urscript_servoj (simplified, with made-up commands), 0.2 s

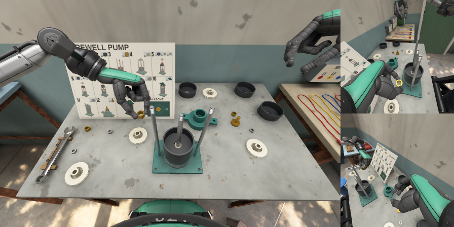R joints 49 83 -19 104 127 -83 0, 401 -291 314, -31 44 -84, 82 58 0, 16, tips 15 31 124, 24 62 125, 7 62 126, -10 40 66, -22 40 59. L joints 69 62 -59 119 115 -67 0, 359 84 191, -46 -26 -85, -50 87 1, 8, tips 15 -30 124, 16 -61 126, 7 -45 63, -10 -43 56, -22 -42 51. Torso joints 265. Base. Head 0 45. Camera 125 0 473, 63 0 -78, 0 -100 0
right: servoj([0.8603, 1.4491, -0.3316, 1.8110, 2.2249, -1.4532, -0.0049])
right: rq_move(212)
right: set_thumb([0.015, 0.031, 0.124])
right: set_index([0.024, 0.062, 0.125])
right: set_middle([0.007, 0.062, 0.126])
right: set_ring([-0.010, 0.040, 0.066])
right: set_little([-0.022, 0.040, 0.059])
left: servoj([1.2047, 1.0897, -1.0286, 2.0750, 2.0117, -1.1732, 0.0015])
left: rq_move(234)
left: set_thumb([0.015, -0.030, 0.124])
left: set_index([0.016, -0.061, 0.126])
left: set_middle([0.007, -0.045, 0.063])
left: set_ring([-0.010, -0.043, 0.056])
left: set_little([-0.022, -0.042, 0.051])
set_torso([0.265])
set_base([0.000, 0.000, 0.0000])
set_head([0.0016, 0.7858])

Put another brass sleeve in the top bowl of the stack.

right: servoj([0.8587, 1.4520, -0.3305, 1.8123, 2.2282, -1.4514, -0.0054])
right: rq_move(213)
right: set_little([-0.021, 0.039, 0.059])
left: servoj([1.2979, 0.9163, -1.0326, 2.0291, 2.0077, -1.2387, 0.0904])
left: rq_move(255)
left: set_thumb([0.016, -0.038, 0.123])
left: set_index([0.017, -0.053, 0.124])
left: set_little([-0.022, -0.042, 0.050])
set_base([0.000, 0.000, -0.0002])
set_head([0.0007, 0.7843])
